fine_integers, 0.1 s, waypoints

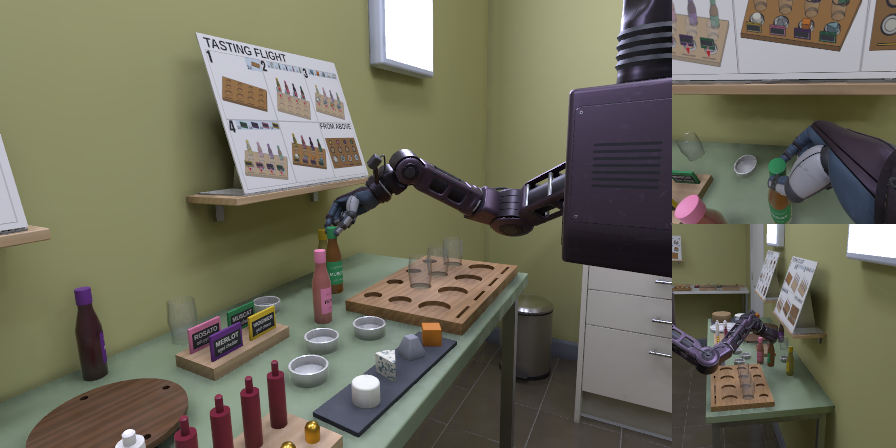R 568 65 1007, 0 67 -75, 100 -2 -1, 8, tips 13 25 104, 13 52 105, 5 38 53, -8 35 48, -18 35 43. Base. Camera -90 658 1178, 73 -67 -18, -68 -73 -4
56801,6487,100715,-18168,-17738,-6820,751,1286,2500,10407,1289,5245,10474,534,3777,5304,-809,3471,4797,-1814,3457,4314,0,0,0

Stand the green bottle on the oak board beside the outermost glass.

56785,3716,101550,-18528,-17452,-7128,0,1665,5308,9117,1780,2694,9237,531,3780,5296,-893,3547,4719,-1785,3440,4321,15,-37,-8
